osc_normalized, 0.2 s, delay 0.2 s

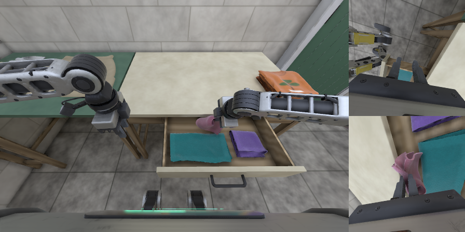R 434 -195 817, 44 0 -90, -90 -1 -44, 9. L 322 174 895, 0 0 -100, 100 8 0, 30. Base. Head 0 52. Camera 115 0 1236, 62 0 -79, 0 -100 0

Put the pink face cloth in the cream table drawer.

[-0.085, 0.002, -0.042, 0.000, 0.000, 0.000, 0.90, 0.000, 0.000, 0.000, 0.000, 0.000, 0.000, 0.45, 0.000, 0.000, 0.000, 0.000, 0.000]
